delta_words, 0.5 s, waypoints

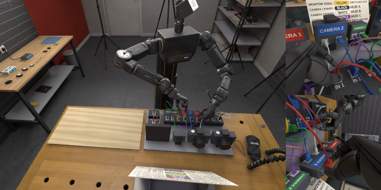R 217 722 629, 8 74 -67, 99 3 16, 7, tips 13 25 104, 13 52 105, 5 38 52, -8 36 47, -18 36 43. L 355 833 677, -64 76 6, 9 0 100, 8, tips 12 -24 104, 13 -55 105, 6 -36 61, -8 -33 55, -18 -33 48. Base. Camera 925, -2 68 74, 100 4 0

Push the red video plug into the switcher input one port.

R right 3 down 1 tipaway 0 close 7t502519493i503481493m500500500r500500500l500500500 L right 25 up 37 near 4 close 1t500501500i500501500m500500501r500500500l501501502 B500500500
